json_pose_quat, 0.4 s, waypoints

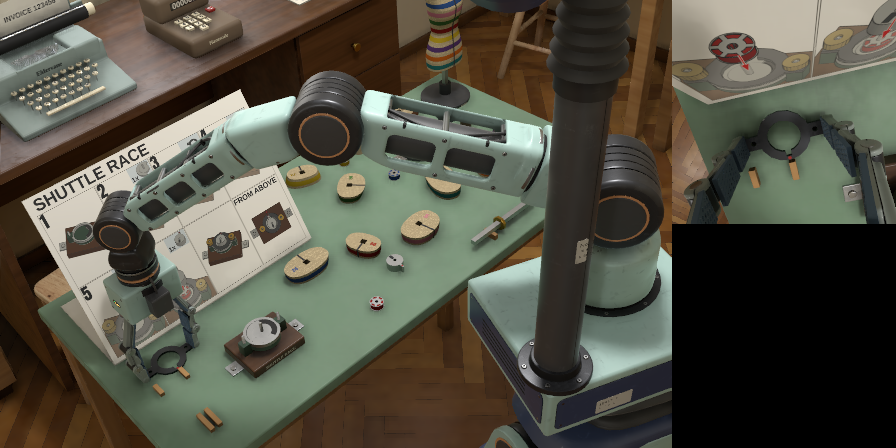R 327 586 19, 0 0 -100, 41 -91 0, 85. Base. Camera -658 535 1042, 74 -19 -65, -33 -94 -10
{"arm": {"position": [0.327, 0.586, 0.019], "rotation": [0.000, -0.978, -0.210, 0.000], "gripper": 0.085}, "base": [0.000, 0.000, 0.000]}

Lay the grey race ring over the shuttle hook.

{"arm": {"position": [0.326, 0.582, 0.055], "rotation": [0.001, -0.961, -0.278, 0.000], "gripper": 0.080}}
